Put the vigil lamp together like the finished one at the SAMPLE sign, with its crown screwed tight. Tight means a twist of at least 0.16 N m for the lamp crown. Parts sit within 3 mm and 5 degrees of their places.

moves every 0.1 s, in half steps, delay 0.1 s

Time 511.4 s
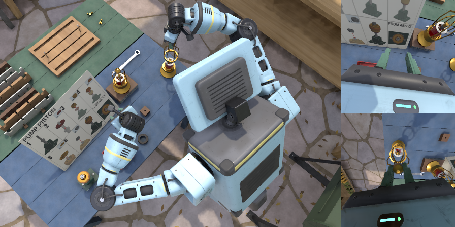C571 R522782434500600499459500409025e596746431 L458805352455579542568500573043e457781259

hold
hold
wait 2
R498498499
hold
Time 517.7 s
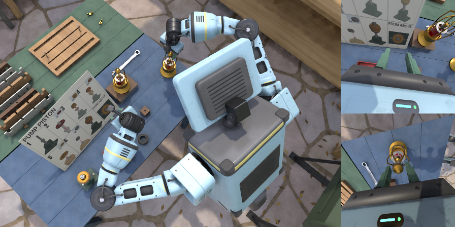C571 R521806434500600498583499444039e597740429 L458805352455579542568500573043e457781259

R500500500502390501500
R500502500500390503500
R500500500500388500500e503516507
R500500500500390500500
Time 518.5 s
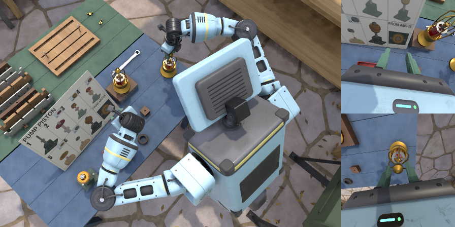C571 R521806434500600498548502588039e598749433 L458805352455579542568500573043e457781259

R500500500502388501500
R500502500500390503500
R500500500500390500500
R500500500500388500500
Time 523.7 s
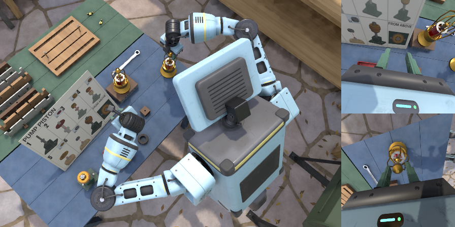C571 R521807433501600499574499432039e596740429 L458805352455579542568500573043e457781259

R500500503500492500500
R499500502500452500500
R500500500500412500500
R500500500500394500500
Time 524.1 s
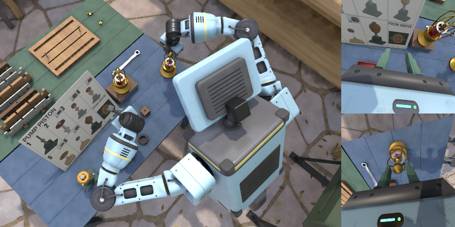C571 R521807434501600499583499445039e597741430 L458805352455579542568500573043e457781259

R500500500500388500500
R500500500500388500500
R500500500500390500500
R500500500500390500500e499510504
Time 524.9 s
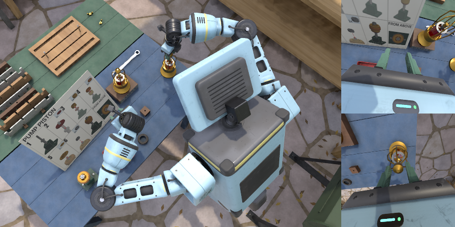C571 R521806434501600499548500588039e597748433 L458805352455579542568500573043e457781259

R500500500500396500500
R500500500500436500500
hold
hold
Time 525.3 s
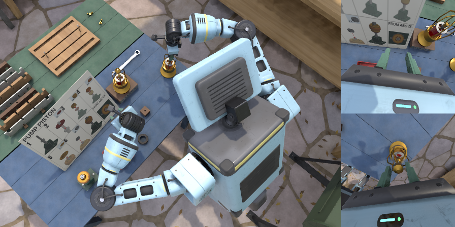C571 R521807434501600499481501598039e598752434 L458805352455579542568500573043e457781259

R500500500500500500500
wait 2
R499500502500500500491
R496500502500500500478
R497500500
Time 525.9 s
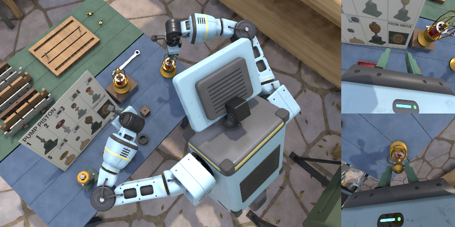C571 R521806434500600499479501598030e597752434 L458805352455579542568500573043e457781259

hold
hold
R497500500500508500500
R497500500500546500500e499486494
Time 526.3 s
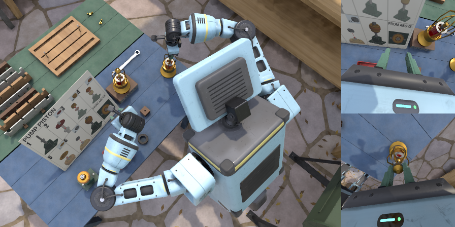C571 R521806434501600499480501598025e597752434 L458805352455579542568500573043e457781259

R498502499500588500500
R498504499500608500500
R500506500500612500500
R497506500500612500500
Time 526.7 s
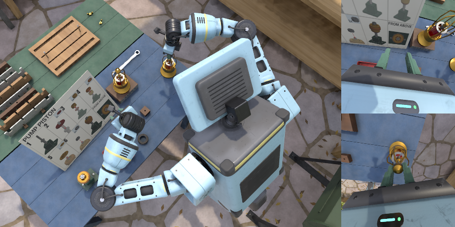C571 R521807434501600499543500590025e597749433 L458805352455579542568500573043e457781259

R497508500500612500500
R497510500500612500500e499482492
R497510500500612500500
R497512500500612500500
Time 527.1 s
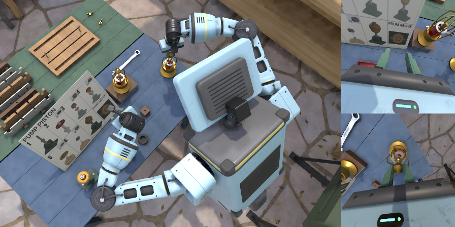C571 R521807434500600499596500529025e597746432 L458805352455579542568500573043e457781259

R497512500500610500500
R497512500500592500500
R497512500500574500500
R497512500500564500500
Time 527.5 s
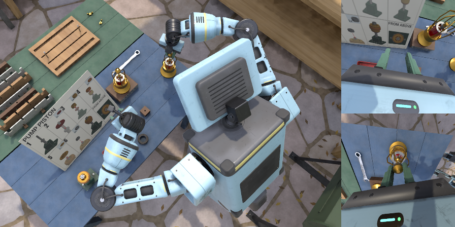C571 R521807434500600499590499457025e597743431 L458805352455579542568500573043e457781259

R497512500500560500500
R497512500500538500500e495492494
R497510500500514500500
hold
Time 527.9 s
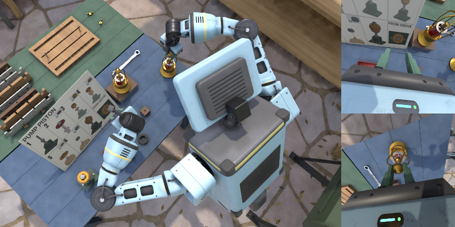C571 R521807434500600499571499430025e596741429 L458805352455579542568500573043e457781259

hold
R497506500500502500525
R497502500
R500500500
R501494498
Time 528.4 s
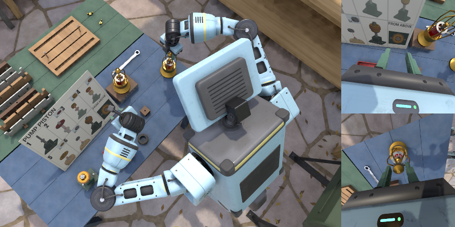C571 R520807434500600499571499429045e596741429 L458805352455579542568500573043e457781259

R501474498
R503452500502500501500
R509442494506498509500
R518444488512498518500
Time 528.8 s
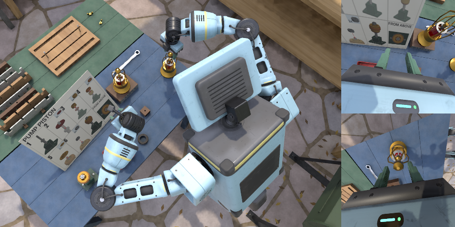C571 R521802434500600500571500429050e597738428 L458805352455579542568500573043e457781259

R531452480517500524500
R542462476519500528500e592478519
R548472470520500531500e595502528
R548480470518500530500e587518530
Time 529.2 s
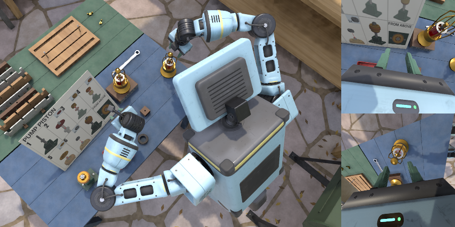C571 R527791430483598512569520431050e613731430 L458805352455579542568500573043e457781259

R537484475513500524500e561524524
R524492483507500515500e537522517
R511498491504500505500e516512509
hold
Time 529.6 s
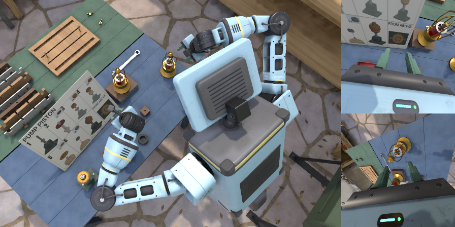C571 R535788424466591522564540434050e627735435 L458805352455579542568500573043e457781259

R500500500
hold
hold
hold
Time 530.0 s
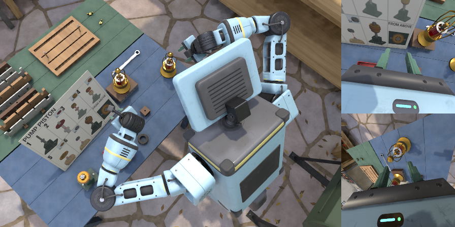C571 R536788424466591523564540434050e628735435 L458805352455579542568500573043e457780259

hold
hold
hold
hold
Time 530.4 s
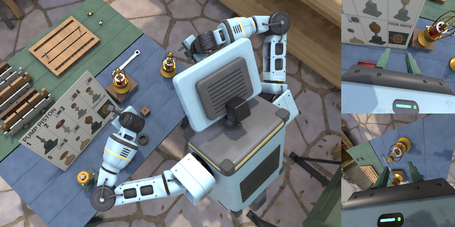C571 R536788424466591523564540434050e627735435 L458805352455579542568500573043e457780259

hold
hold
hold
hold
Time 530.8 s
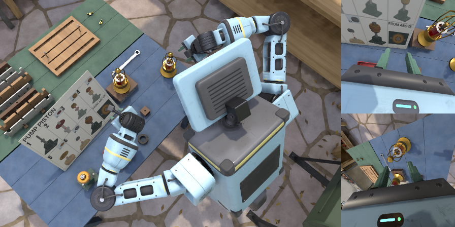C571 R536788424466591523564540434050e627735435 L458805352455579542568500573043e457780259

done
